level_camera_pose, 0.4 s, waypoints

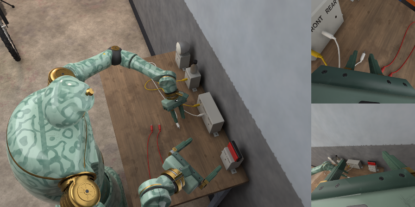R 145 792 331, 71 25 66, 67 4 -74, 110. L 117 1163 680, 29 82 -49, -83 -4 -56, 34. Base. Camera 1226, 0 84 55, 100 0 0
R536698333571525566567504426110 L529791420529582451417496444034 B500500500

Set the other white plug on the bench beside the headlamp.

L528798419520582447406500465034
